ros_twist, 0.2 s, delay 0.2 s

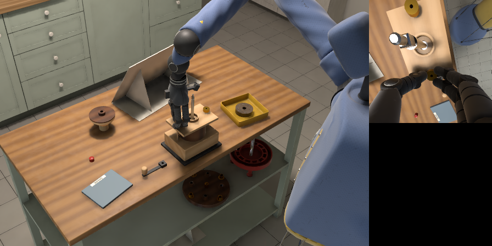R 675 -55 1019, 1 0 -100, -75 66 -1, 13, tips 0 -19 175, 15 17 177, -15 16 177. Camera 24 1093 2122, 36 -67 -64, -87 -49 1

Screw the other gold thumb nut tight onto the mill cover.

twist: {linear: {x: -0.003, y: -0.002, z: 0.000}, angular: {x: -0.01, y: -0.01, z: -1.80}}
gripper: {position: 0.000}
thumb: {thumb_x: 0.000, thumb_y: 0.000, thumb_z: 0.000}
index: {index_x: 0.000, index_y: 0.000, index_z: 0.000}
middle: {middle_x: 0.000, middle_y: 0.000, middle_z: 0.000}
